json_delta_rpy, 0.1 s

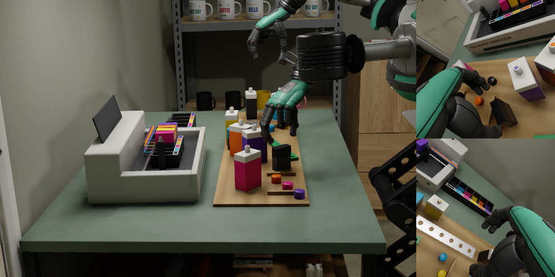R 428 -301 245, -1 0 -100, 100 0 -1, 63, tips 15 8 124, 23 86 126, 6 86 125, -10 40 66, -22 39 59. L 403 50 100, 0 1 -100, -77 -63 0, 63, tips 15 -8 124, 24 -86 125, 6 -86 125, -10 -40 66, -21 -39 60. Base. Camera 433 1466 528, 10 -95 -29, -99 -9 -4

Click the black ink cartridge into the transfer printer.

{"right": {"grip": 0.65}, "left": {"position": {"x": -0.4, "y": -0.3, "z": -8.2}, "rotation": {"roll": 0.0, "pitch": 0.0, "yaw": -0.2}, "grip": 0.60, "thumb": {"thumb_x": 0.0, "thumb_y": -3.0, "thumb_z": 0.0}, "index": {"index_x": -0.1, "index_y": 3.2, "index_z": -0.4}, "middle": {"middle_x": 0.0, "middle_y": 3.2, "middle_z": 0.0}}}
